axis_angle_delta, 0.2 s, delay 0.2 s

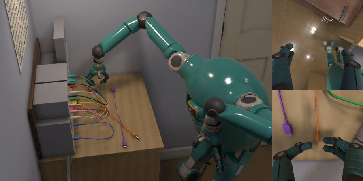R 362 -630 48, 2 -18 -98, 96 -26 6, 26, tips 0 -22 129, 12 21 131, -12 21 131. L 366 311 262, 0 0 -100, 0 -100 0, 126, tips 0 75 145, 12 -74 147, -12 -74 147. Base. Camera 1128 1046 1305, -43 -69 -58, -85 53 -1

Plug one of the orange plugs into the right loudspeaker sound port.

right position: 0.0 0.0 -0.4; rotation: 0.72 -0.34 0.61 0.2; gripper: 2.7; thumb: 0.0 0.0 0.0; index: 0.0 0.0 0.0; middle: 0.0 0.0 0.0
left position: 0.0 0.0 0.0
base: 0.0 0.0 0.0
